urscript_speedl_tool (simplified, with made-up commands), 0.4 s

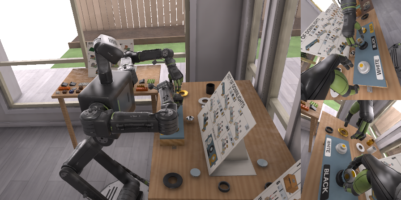R 68 826 1229, -1 100 -1, 59 1 81, 40, tips 15 18 124, 24 73 125, 6 73 125, -10 42 56, -22 42 51. L 87 787 1407, 0 100 0, -40 0 92, 54, tips 14 -13 124, 24 -82 125, 6 -82 125, -10 -40 66, -22 -39 60. Base. Camera 1752, -4 52 85, 100 8 0

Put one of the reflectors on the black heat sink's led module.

right: speedl(in_tool([0.000, 0.001, 0.007, 0.00, 0.00, 0.00]), a=5)
right: rq_move(136)
right: set_thumb([-0.003, -0.040, 0.005])
right: set_index([0.003, 0.025, 0.002])
right: set_middle([0.000, 0.025, 0.004])
right: set_ring([0.000, 0.000, 0.000])
right: set_little([0.000, 0.000, 0.000])
left: speedl(in_tool([0.000, 0.000, 0.000, 0.00, 0.00, 0.00]), a=5)
left: rq_move(111)
left: set_thumb([0.000, 0.000, 0.000])
left: set_index([0.000, 0.000, 0.000])
left: set_middle([0.000, 0.000, 0.000])
left: set_ring([0.000, 0.000, 0.000])
left: set_little([0.000, 0.000, 0.000])
set_base([0.000, 0.000, 0.000])
